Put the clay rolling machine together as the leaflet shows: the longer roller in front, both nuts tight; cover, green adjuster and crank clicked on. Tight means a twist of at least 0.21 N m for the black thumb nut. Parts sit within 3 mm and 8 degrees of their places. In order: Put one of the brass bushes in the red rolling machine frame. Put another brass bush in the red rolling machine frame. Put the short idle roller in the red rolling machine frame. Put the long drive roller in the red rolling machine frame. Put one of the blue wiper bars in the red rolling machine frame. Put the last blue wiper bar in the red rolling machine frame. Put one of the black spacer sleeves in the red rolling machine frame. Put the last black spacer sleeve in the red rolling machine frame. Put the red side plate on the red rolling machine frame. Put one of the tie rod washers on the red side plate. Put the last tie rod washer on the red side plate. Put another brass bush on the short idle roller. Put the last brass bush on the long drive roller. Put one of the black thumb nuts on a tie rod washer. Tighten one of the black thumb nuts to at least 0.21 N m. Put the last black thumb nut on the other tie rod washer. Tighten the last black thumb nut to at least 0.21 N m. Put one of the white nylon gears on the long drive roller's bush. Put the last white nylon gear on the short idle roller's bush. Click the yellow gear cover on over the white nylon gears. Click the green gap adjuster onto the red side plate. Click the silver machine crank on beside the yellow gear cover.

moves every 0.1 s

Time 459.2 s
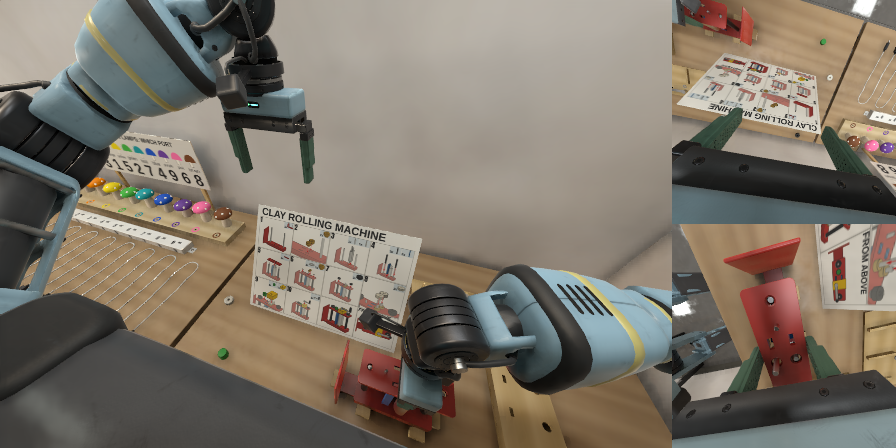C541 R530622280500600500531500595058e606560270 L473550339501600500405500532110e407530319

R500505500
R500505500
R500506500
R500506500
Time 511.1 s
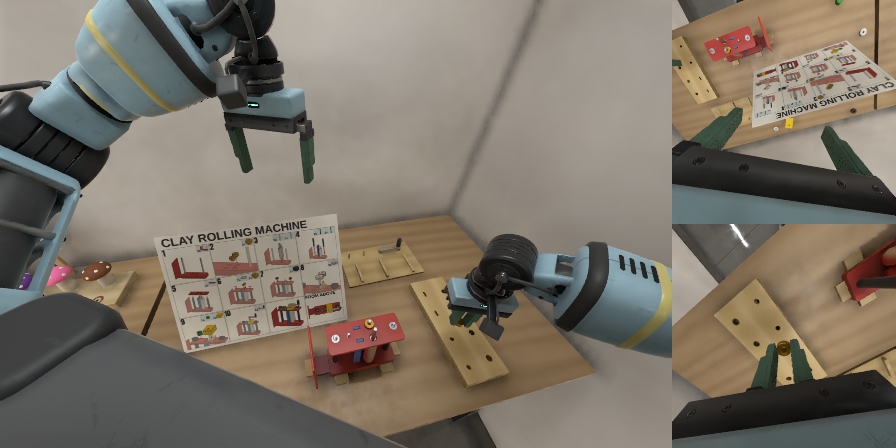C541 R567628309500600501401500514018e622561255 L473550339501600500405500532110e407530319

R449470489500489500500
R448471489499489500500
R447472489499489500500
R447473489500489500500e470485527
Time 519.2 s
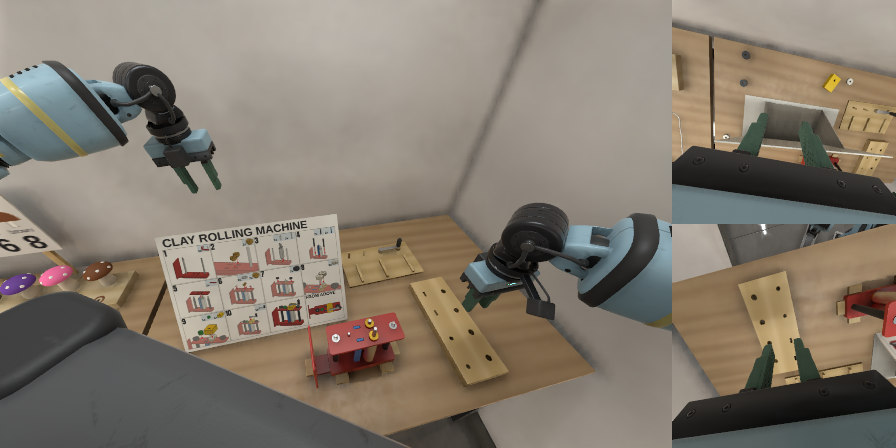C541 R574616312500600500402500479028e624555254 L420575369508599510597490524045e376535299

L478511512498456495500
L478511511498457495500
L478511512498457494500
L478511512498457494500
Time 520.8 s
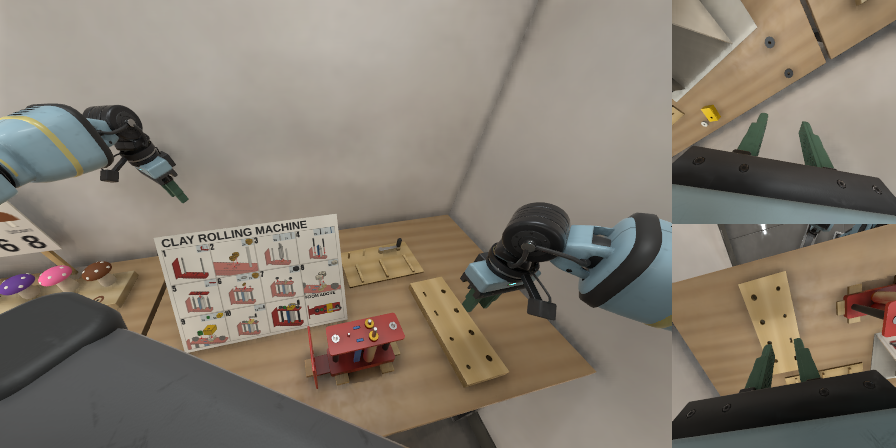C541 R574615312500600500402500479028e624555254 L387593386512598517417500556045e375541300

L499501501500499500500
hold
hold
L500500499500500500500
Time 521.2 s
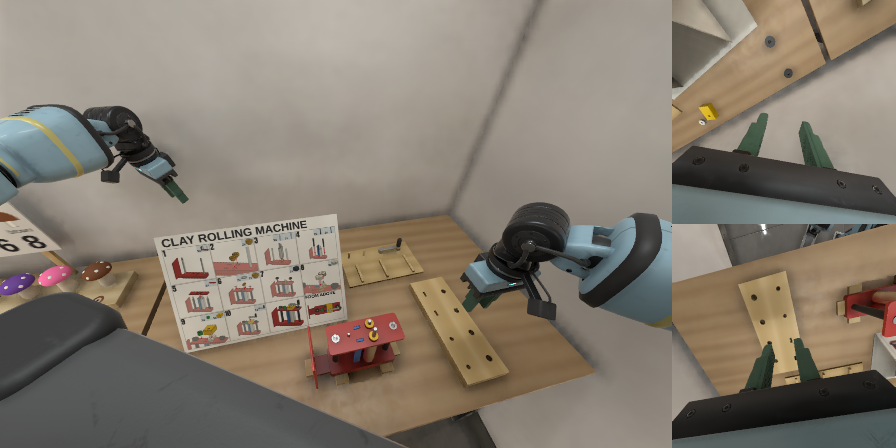C541 R574615312500600500402500479028e624555254 L387593386511598517417500555045e376541300

hold
L500500500
hold
hold
L500511500
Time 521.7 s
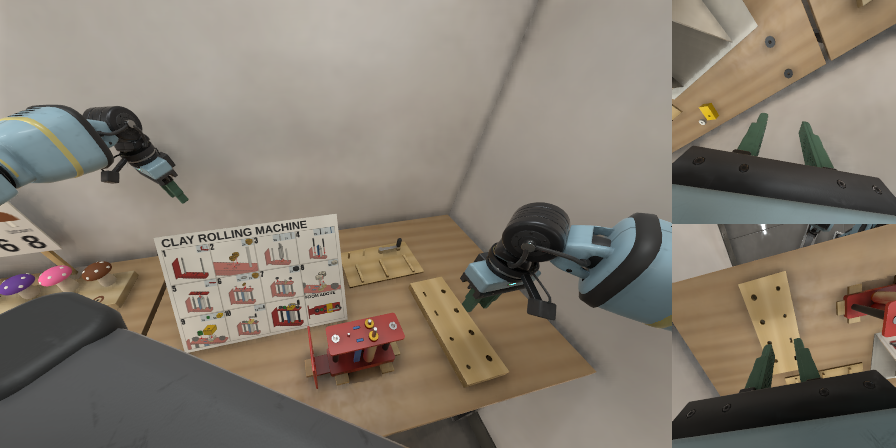C541 R574615312500600500402500479028e624555254 L387594386512598518417500555045e375541300

L500523500
L499532501e501506502
L499536501
L500537501
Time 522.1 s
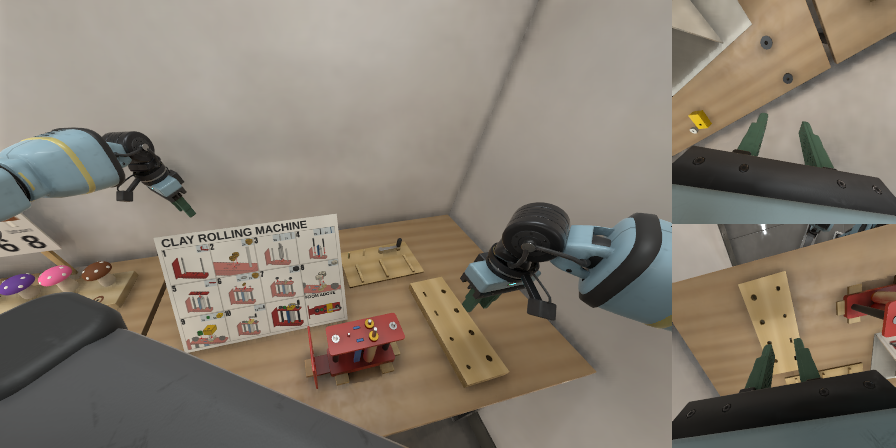C541 R573615312500600500402500479028e624555254 L387608387511598517417500555045e376544300

L500538500
L500537500
L499537500
L500537501
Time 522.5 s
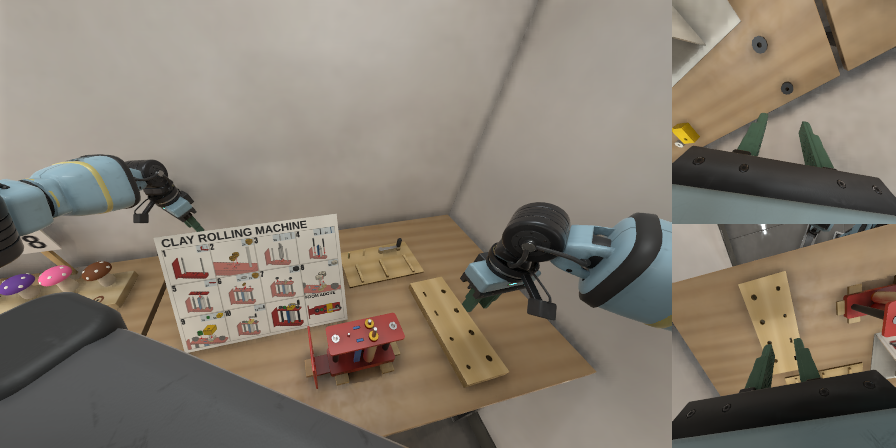C541 R574615312500600500402500479028e624555254 L387625387512598517416500555045e378550303

L500537501
L500537501
L500536500
L499530500
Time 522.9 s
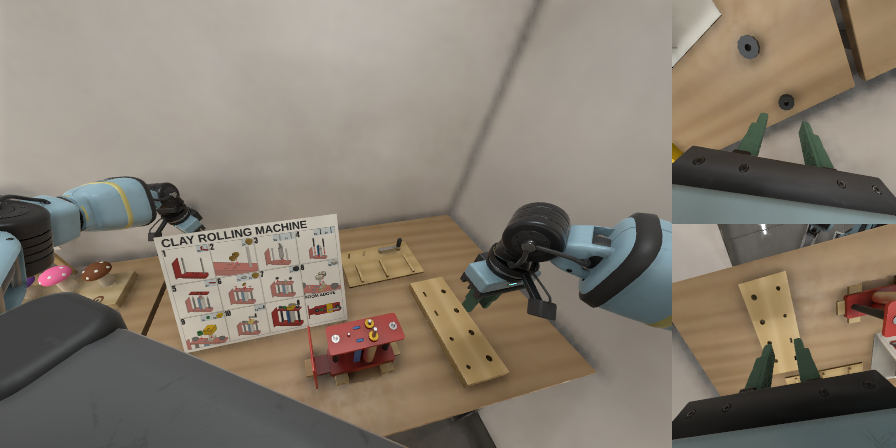C541 R574615312500600500402500479028e624555254 L387641387512598517417500555045e382557306

L499523501
L500513501
hold
hold
hold
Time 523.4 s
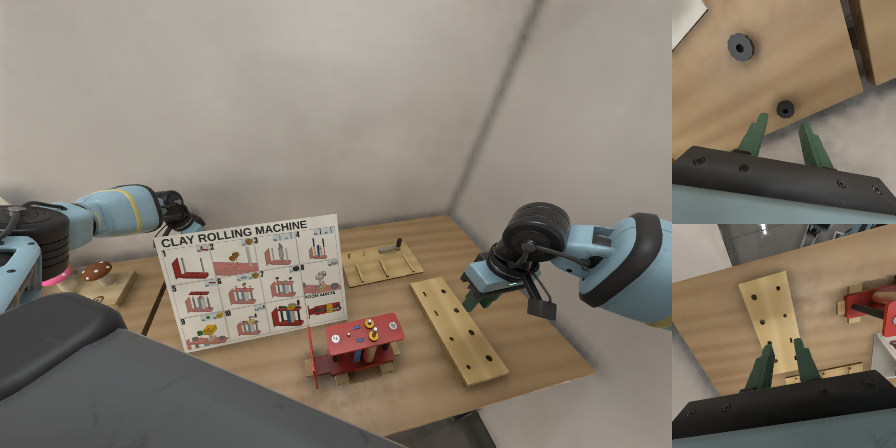C541 R574615312500600500402500479028e624555254 L387646388512598518416500555045e384561308

hold
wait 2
L500488499
L500474499
L499459500
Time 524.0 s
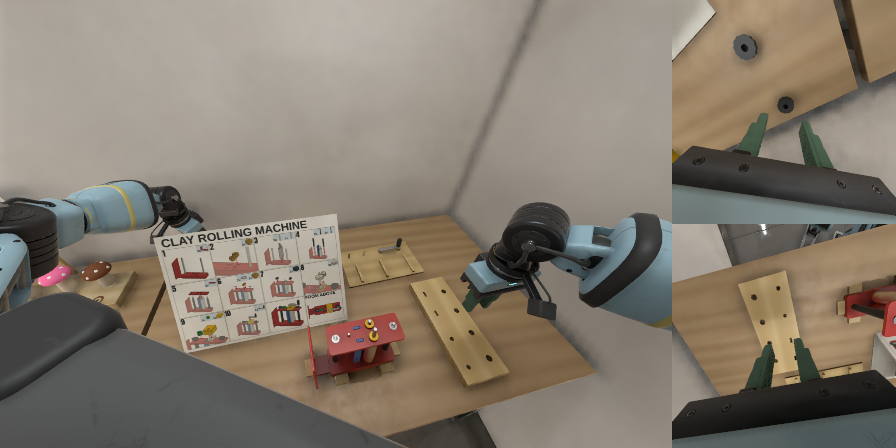C541 R574615312500600500402500479028e624555254 L387640387511598518416500555045e382557306

L500449500e489475491
L500442500
L500440500
L499441499
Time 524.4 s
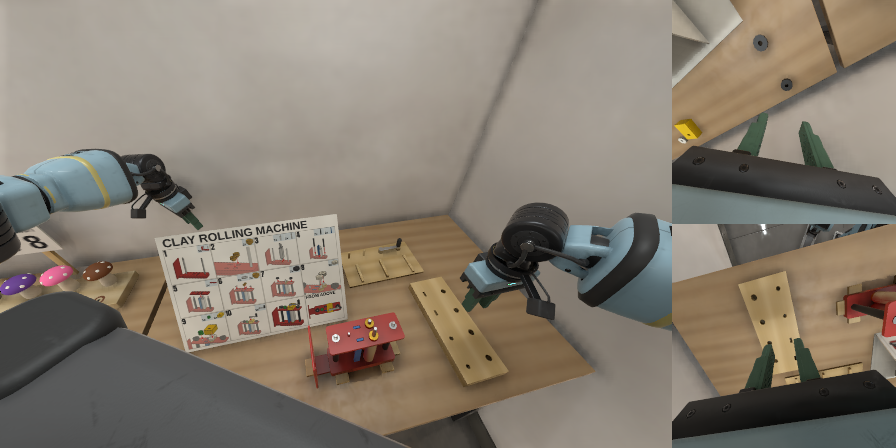C541 R574616312500600500402500479028e624555254 L387616387511598518416500555045e377548302

L500442500
L500454500
L501468500
L500479501
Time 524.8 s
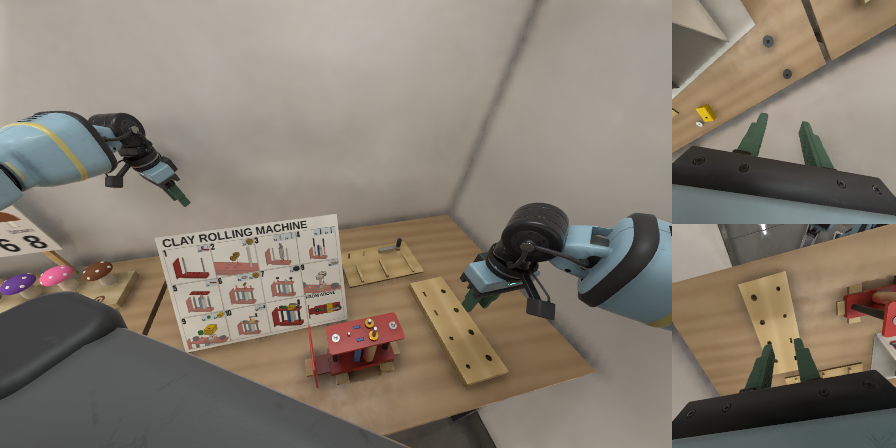C541 R574616312500600500402500479028e624555254 L387595387512598518417500555045e376542300

L500488501
L500494500
hold
hold
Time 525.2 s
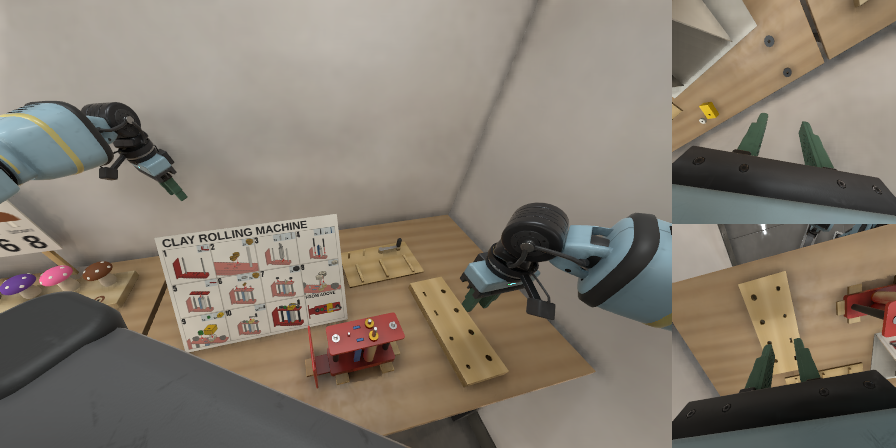C541 R574615312500600500402500479028e624555254 L386592387511598517417500555045e376541300

hold
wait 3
L500511500
L500522500
L500529500
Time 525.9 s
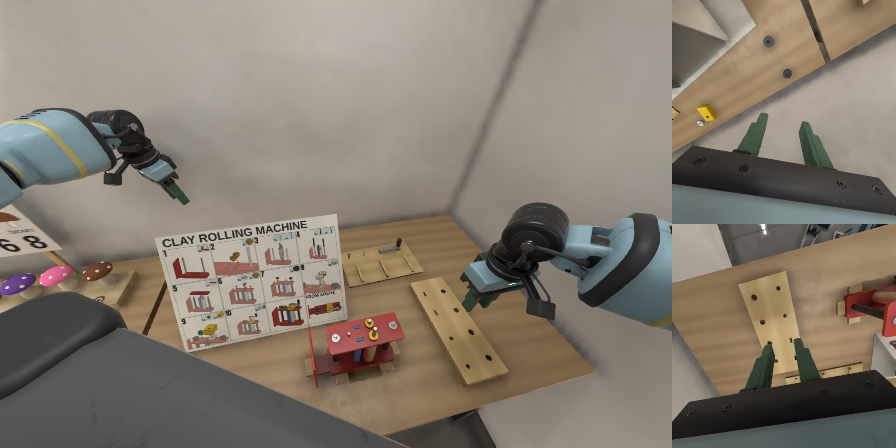C541 R574615312500600500402500479028e624555254 L386597387511598517417500555045e376542301

L500531500e500506501
L500533500
L500532500
L500533499
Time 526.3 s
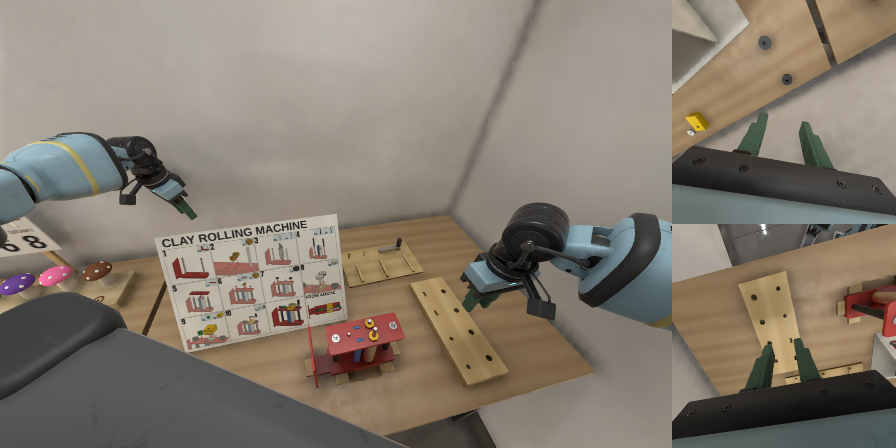C541 R574615312500600500402500479028e624555254 L386611387511598517417500555045e376546301

L500533500
L500532500500500501500
L500532499
L500532499
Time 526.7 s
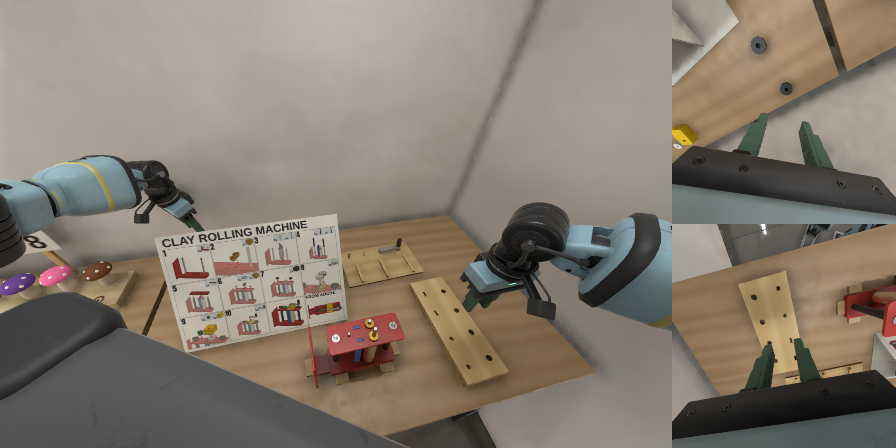C541 R574615312500600500402500479028e624555254 L387625387511598517417500555045e378551303

L499533500
L500533500
L501532500
L500533500
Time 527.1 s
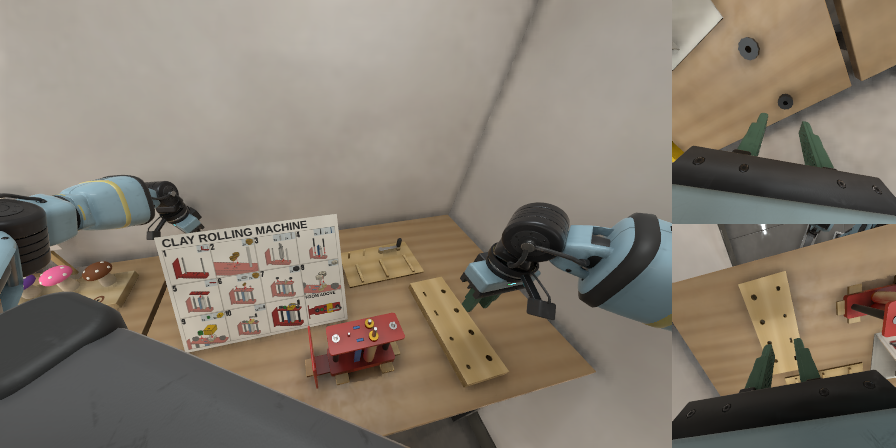C541 R574615312500600500402500479028e624555254 L387640387511598517416500555045e382557306

L500532500
L500527500
L500521500
L500512500
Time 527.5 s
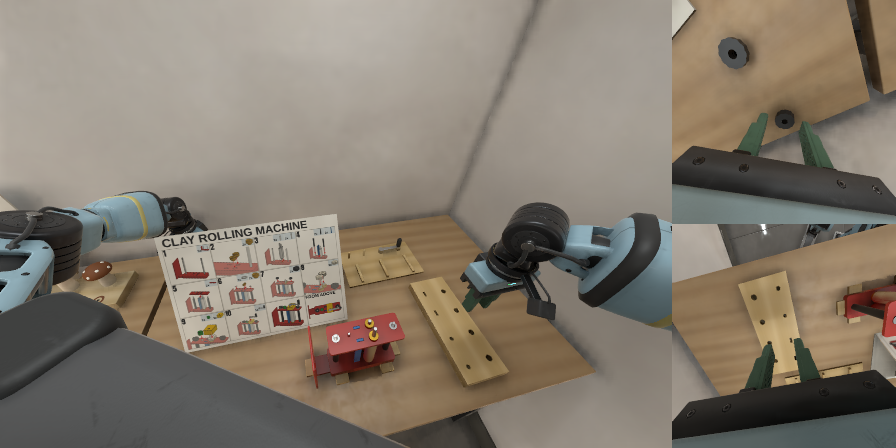C541 R574615312500600500402500479028e624555254 L387652387511598517417500555045e386564309

hold
hold
hold
L500500500500500500472
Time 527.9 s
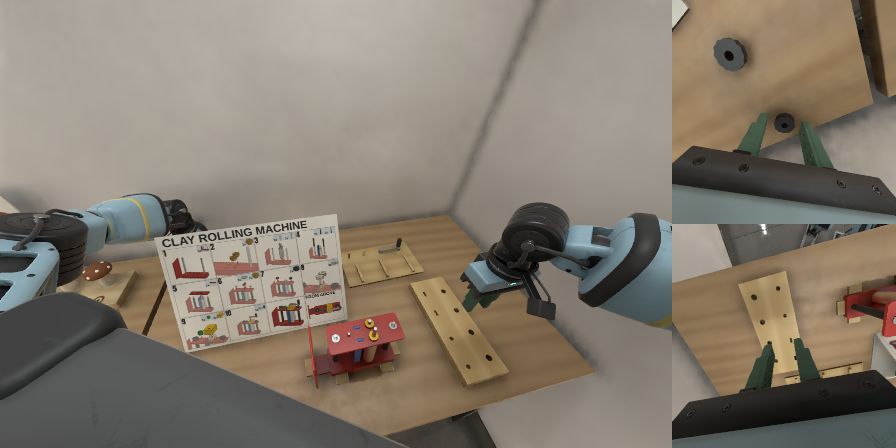C541 R574615312500600500402500479028e624555254 L387653387511598517416499555043e387565309

hold
hold
hold
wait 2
L500498500
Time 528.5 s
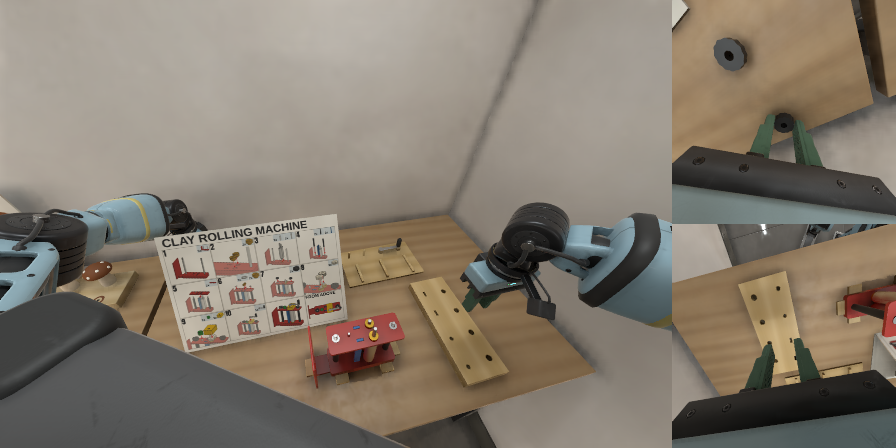C541 R574615312500600500402500479028e624555254 L387653387511598517416500555027e387565309

L500489500
L500477500
L501464499500501500500e487476493
L503454498500503500500
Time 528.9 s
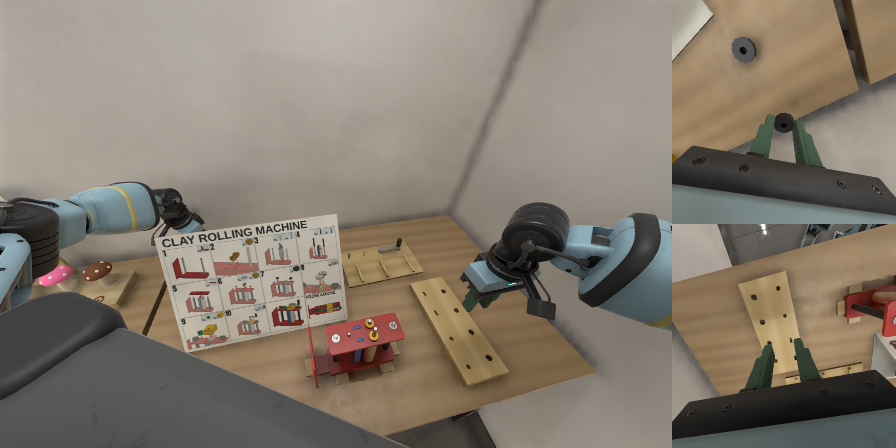C541 R574615312500600500402500479028e624555254 L387641387511598518417499556027e383558307

L505447496500507501500
L509444493500511502500
L513441490501516504500
L517443487502520505500
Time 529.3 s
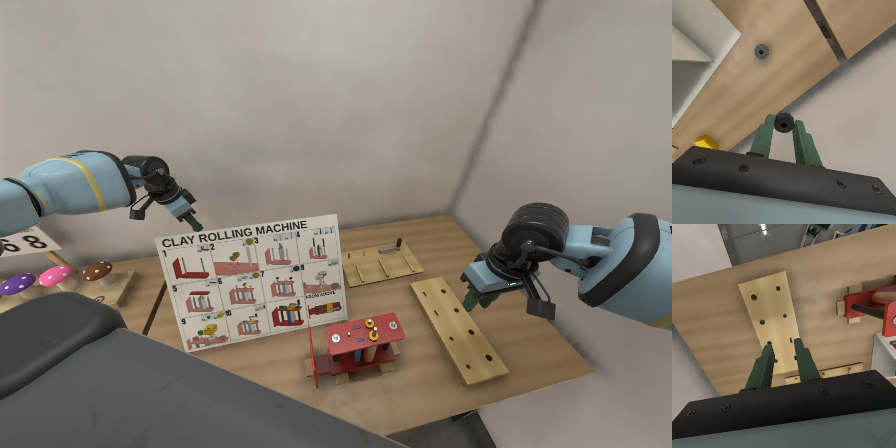C541 R574615312500600500402500479028e624555254 L392616383510598518430494571027e375548300

L523446484502527506500
L527450480502533507500
L531457477502537508500
L533463475502541508500
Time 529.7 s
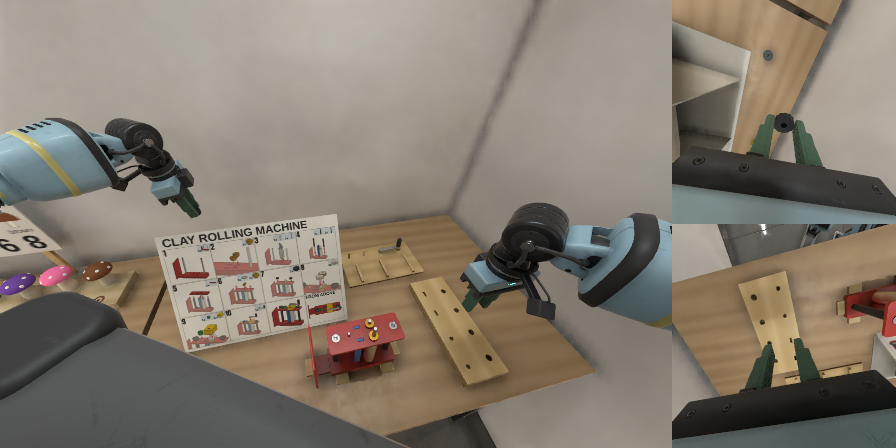C541 R574615312500600500402500479028e624555254 L404595374507598518475484596027e370543293

L534471475501543509500e497491495
L535477474501543509500e501491500
L536483474501542509500e502494502
L535487474501542509500e503495503
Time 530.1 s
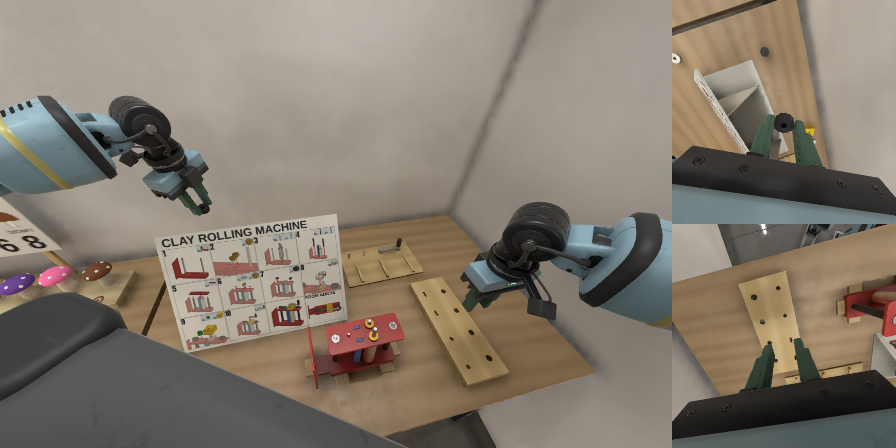C541 R574615312500600500402500479028e624554254 L419585362504598517540483590027e369540292

L534491474500543509500e504495505
L534493474500543508500e506492506
L534496474500542508500
L534498474500541508500
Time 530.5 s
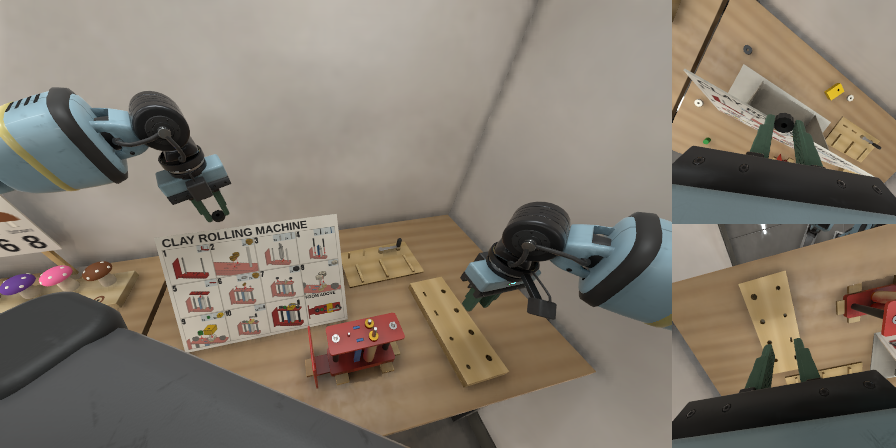C541 R574615312500600500402500479028e624555254 L434582350501599517588491546027e372537294

L535502474499542509500
L534502475499542509500
L534504474499542508500e515490514
L534506474498541508500e518489516
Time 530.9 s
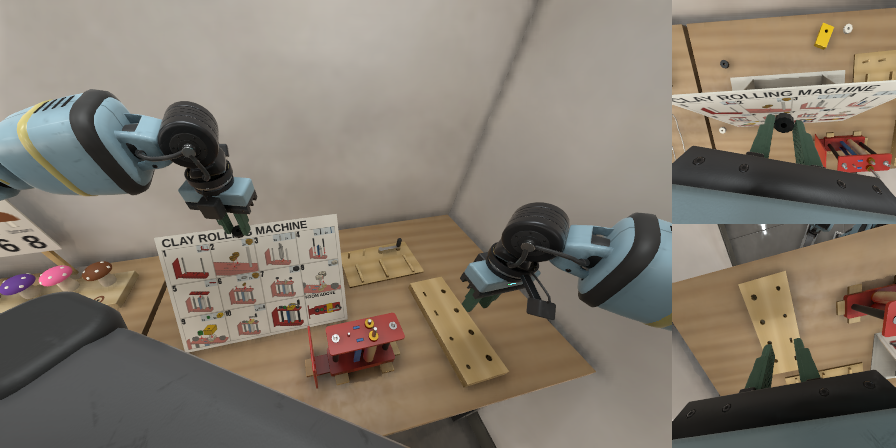C541 R574615312500600500402500479028e624555254 L449584339497599516598505483027e377534300

L534507474498542508500e522489518
L534509474497542508500
L534510474497542508500
L534511474497541508500
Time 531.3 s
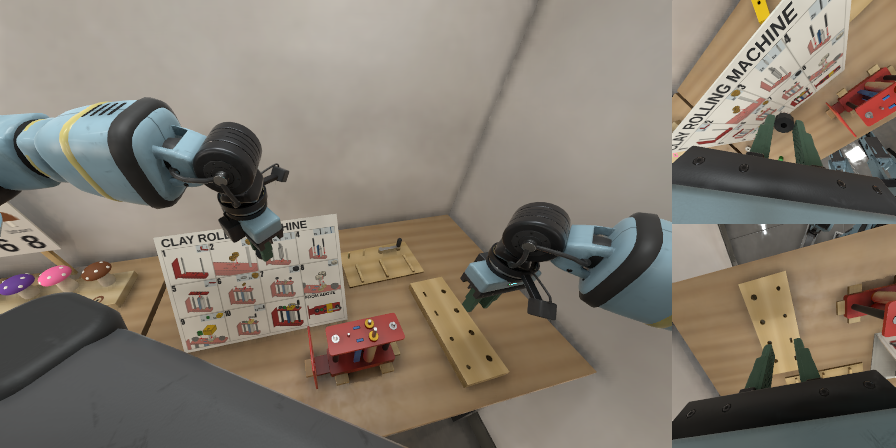C541 R573615312500600500402500479028e624555254 L464588327494599515567515427027e389530309

L533513474497541508500e536494521
L534515474497542508500e539495521
L534517474496542508500e542496520
L534519474495542508500e545501519
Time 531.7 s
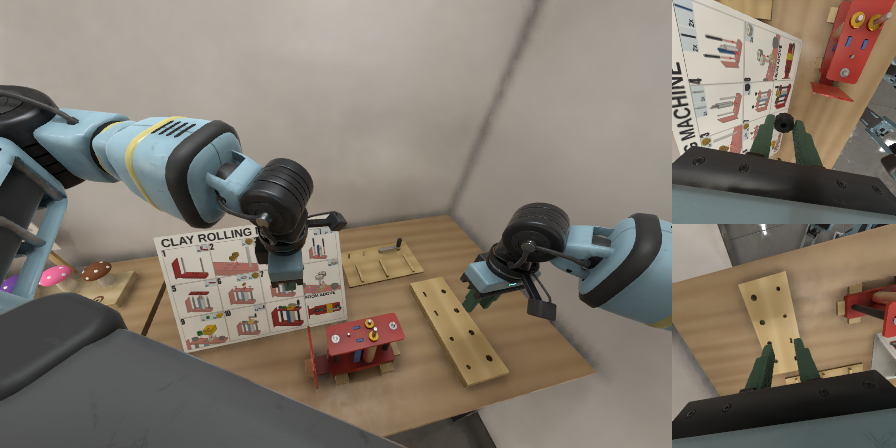C541 R573615312500600500402500479028e624555254 L479595315491598515507516402027e406527318

L534519474495542507500e548503516
L534522474495542507500e551506514
L533525475495540507500
L530526477495537507500
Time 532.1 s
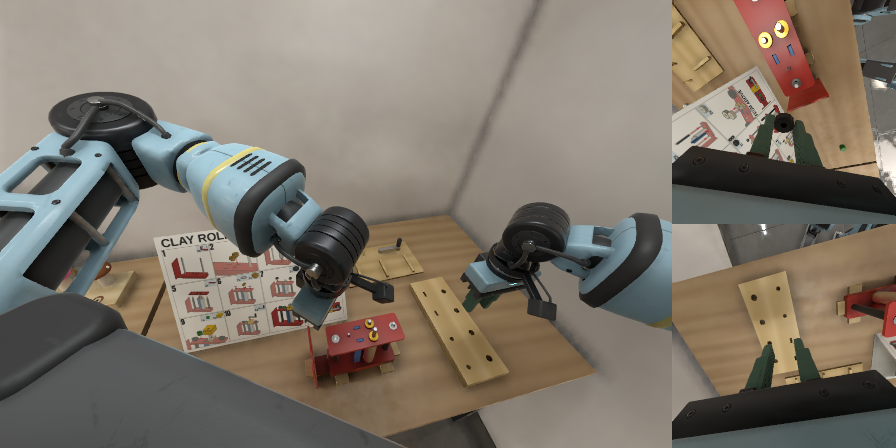C541 R573615312500600500402500479028e624555254 L493605304488598514446506416027e429530325

L523524482496529505500
L515521488498519503500
L508516494499510501500
L503511497499504501500
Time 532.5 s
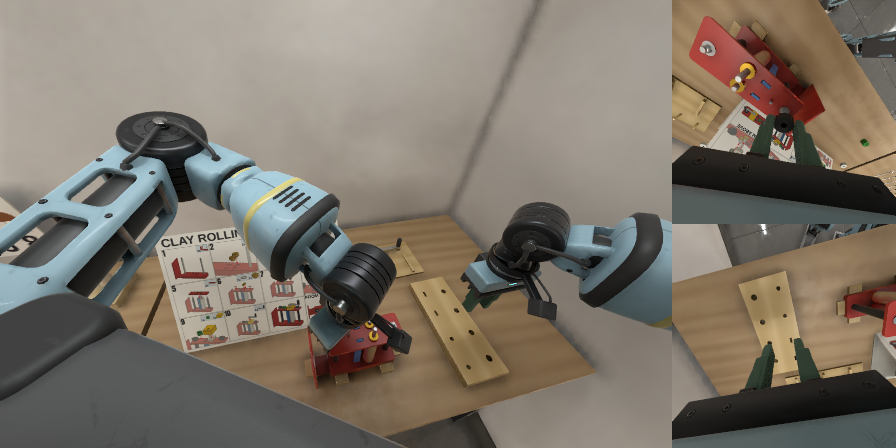C541 R573615312500600500402500479028e624555254 L499614299487598514426500433027e441536326

L501505499
L500501500500500500500
hold
hold
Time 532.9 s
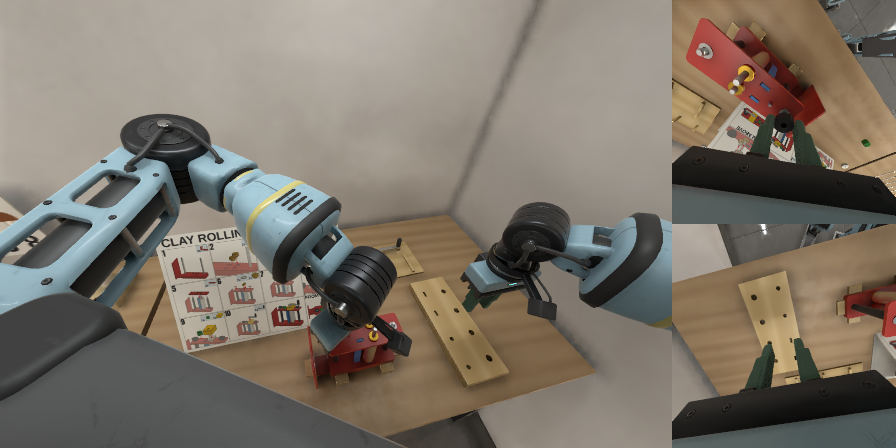C541 R573615312500600500402500479028e624555254 L499614299487598514426500433027e442537326

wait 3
L499501500
L499501501501500500500
L499502501
L499503500
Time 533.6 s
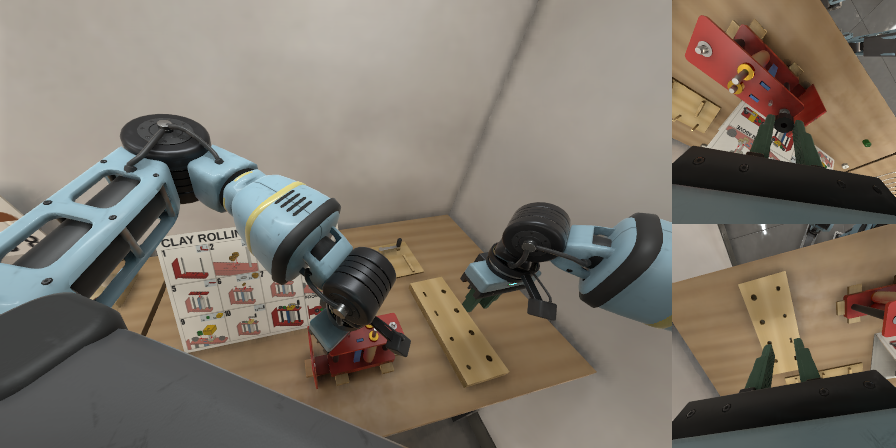C541 R573615312500600500402500479028e624555254 L499615299487598515426500433027e442537326

L500505500
L500505500
L500505500
L500507500
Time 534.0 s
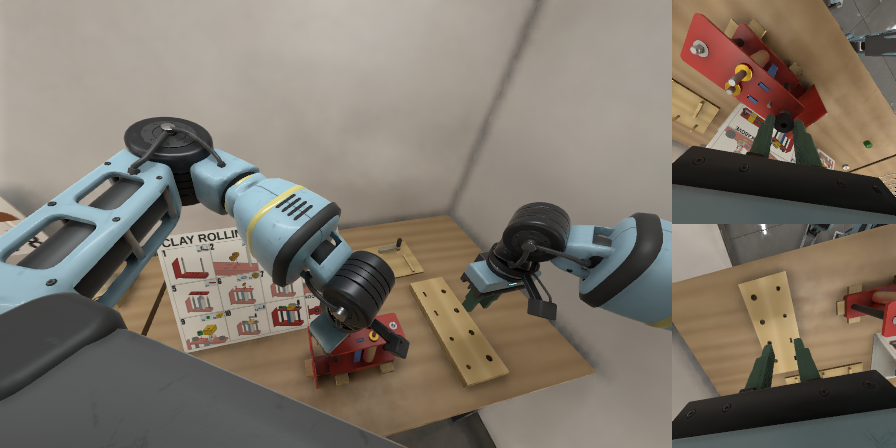C541 R574615312500600500402500479028e624555254 L499617299487598515426500433027e442538326

L500505500
hold
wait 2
L501501499
L501500499500500500514
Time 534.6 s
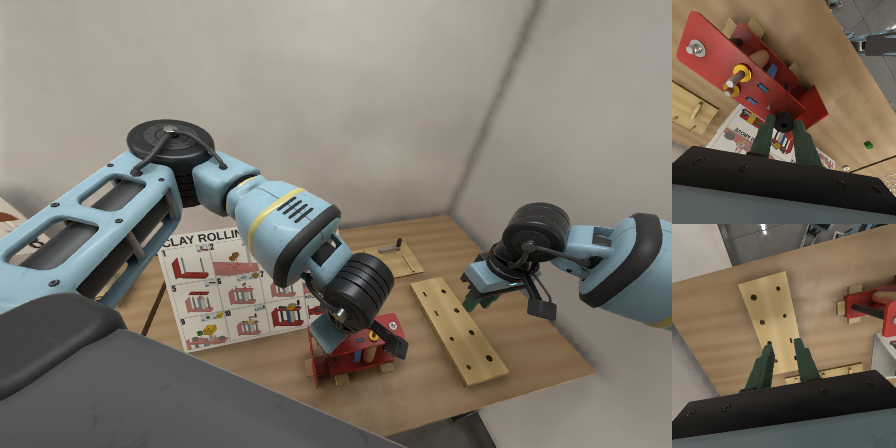C541 R574615312500600500402500479028e624555254 L499617299486598515426500433027e443539326

hold
L500499500
hold
L500500500499500498500
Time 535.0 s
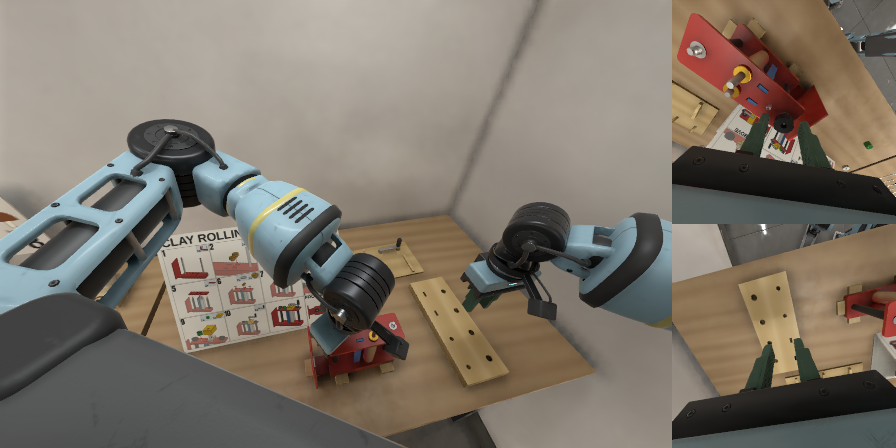C541 R573615312500600500402500479028e624555254 L499617299486598515426500433041e443539326

L500501500492500492500e475504501
L500501500485500486500
L500500500489500489500
hold
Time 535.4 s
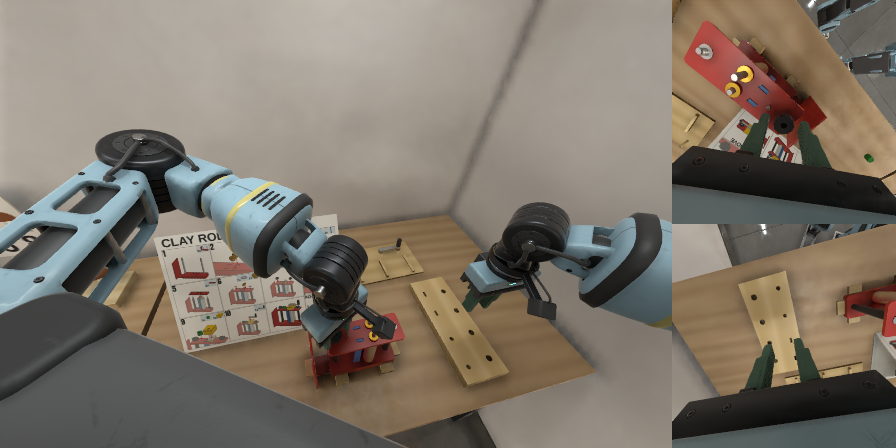C541 R574615312500600500402500479028e624555254 L499618299501600501426501433041e430542326

hold
hold
hold
hold
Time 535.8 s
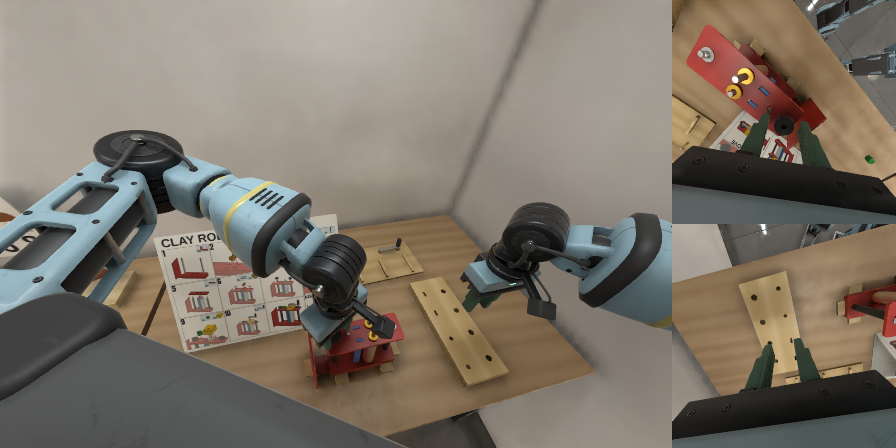C541 R573615312500600500402500479028e624555254 L499618299501600501426501433041e430542327

L499501500
L499501500
L499501500
hold
hold
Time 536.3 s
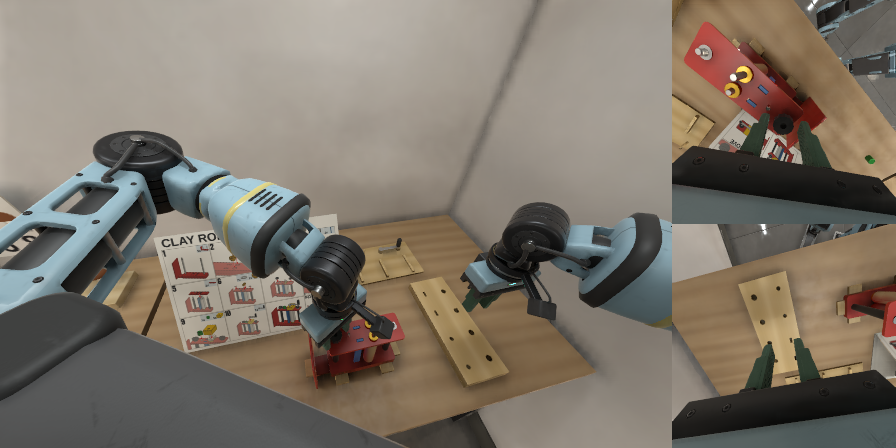C541 R574615312500600500402500479028e624555254 L499618299501600501426501433041e429542327

hold
L500500500499500500493
hold
L501500500
hold
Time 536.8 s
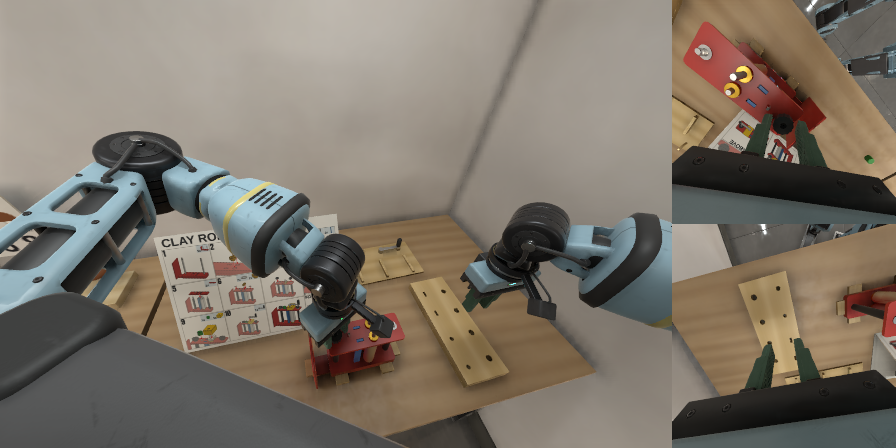C541 R574615312500600500402500479028e624555254 L499618299501600500426501433034e429542327

L500500500500489500500
L500500500500468500500
L500500500500454500500e500501500
L500500501500450500500
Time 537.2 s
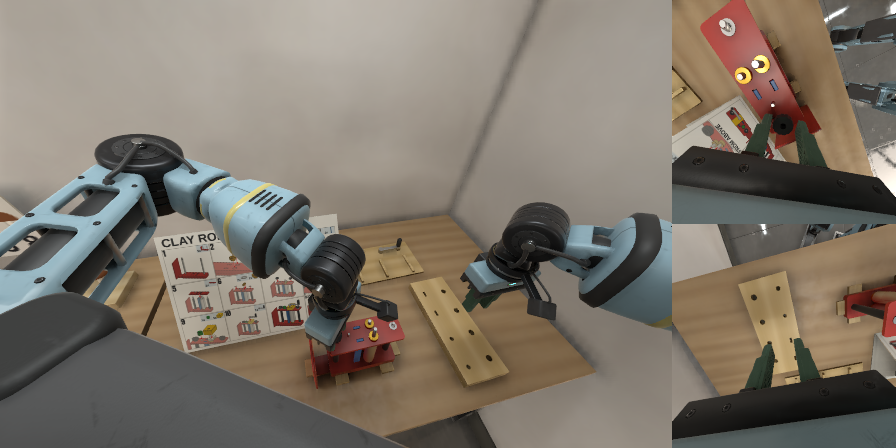C541 R574615312500600500402500479028e624555254 L499618299501600500459500409034e429543327

L500499500500449500500
L500500500500449499500e499502500
L500500500500449499500
L500500500499449500500
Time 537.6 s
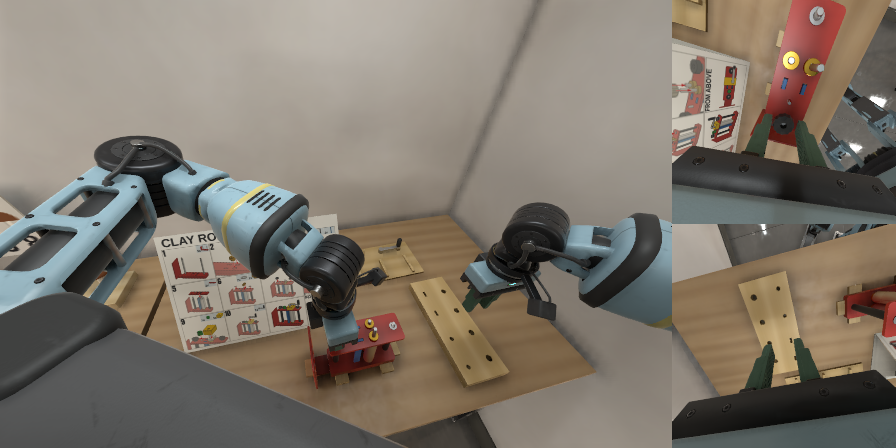C541 R573615312500600500402500479028e624555254 L499618299502600501535500406034e428544327

L500500500499449500500e500503500
L500500500500449500500
L500500500500450500500
L500500500500449499500e499504500
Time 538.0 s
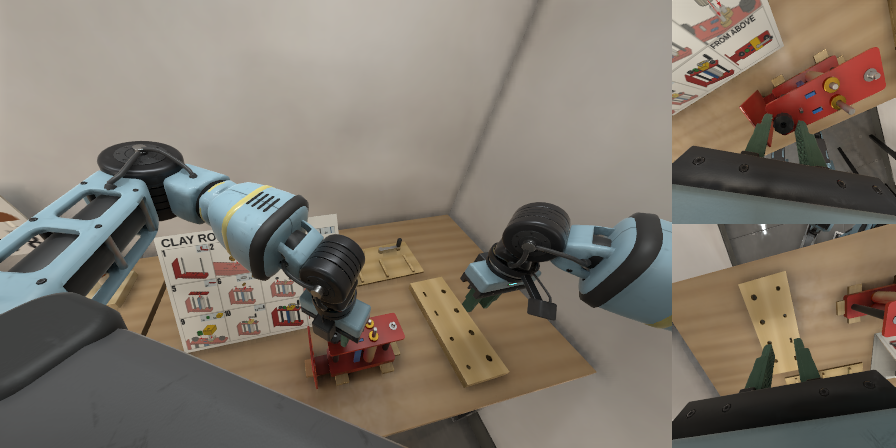C541 R573615312500600500402500479028e624555254 L499618299501600501591499458034e428546327

L500500501500450499500
L500500500500449500500
L500501500499460500500e501502500
L500500500500482500500
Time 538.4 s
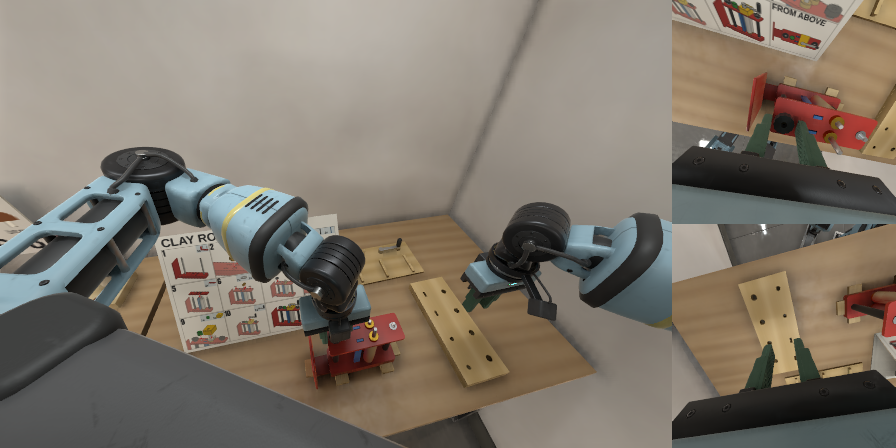C541 R573615312500600500402500479028e624555254 L499618299502600501596498527034e428548327

L500500500500495500500
hold
L500500500500500500483
hold
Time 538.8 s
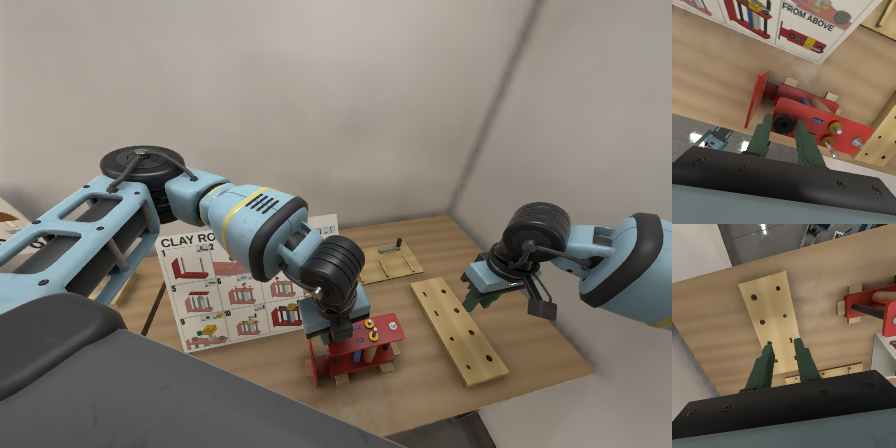C541 R573615312500600500402500479028e624555254 L499618299501600502595498532027e428547327

hold
hold
hold
hold
L500500500500513500500
